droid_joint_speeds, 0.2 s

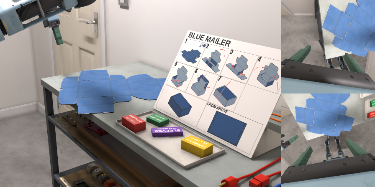R joints 128 7 -70 82 -74 113 -99, 432 5 346, 0 0 -100, 0 -100 0, 110. L joints 100 65 -72 114 94 -83 36, 465 280 150, 14 -26 -96, -23 -95 22, 110. Torso joints 458. Base. Camera -31 -1264 486, 48 81 -35, 86 -51 0

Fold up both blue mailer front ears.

[-0.01, 0.00, -0.01, -0.01, -0.01, -0.01, -0.01, 0.00, 0.51, -0.34, -0.57, -0.05, -0.13, 0.11, 0.05, 0.00, 0.003, 0.000, 0.000, 0.00]
